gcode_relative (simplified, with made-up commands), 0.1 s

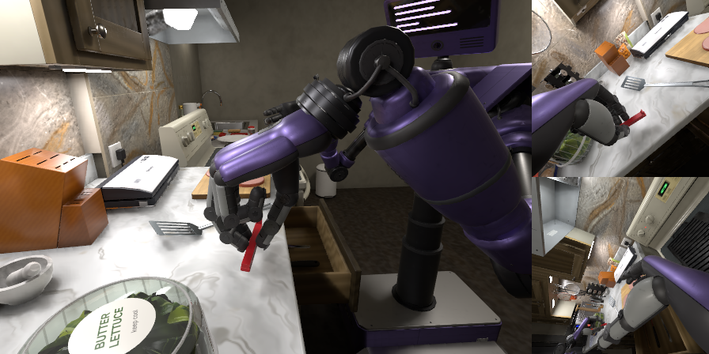R 641 -21 1251, 15 98 13, 94 -10 -32, 168, tips 26 -18 216, 37 182 218, 7 183 219, -22 184 213, -49 181 180. L 787 709 1097, 9 -1 -100, -99 14 -9, 9, tips 26 -63 217, 41 -98 219, 11 -98 219, -17 -71 108, -37 -70 98. Camera 766 1158 1366, -1 -94 -33, -100 2 -3

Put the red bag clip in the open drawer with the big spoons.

T1 G91 G1 X-0.1 Y0.0 Z0.0
T2 G91 G1 X-8.6 Y-21.1 Z1.5 A-0.2 B-2.8 C-1.6 S0.0
T2 M100 (ring) 0.1 -0.2 -1.7
T2 M100 (little) 0.1 -0.4 -1.5
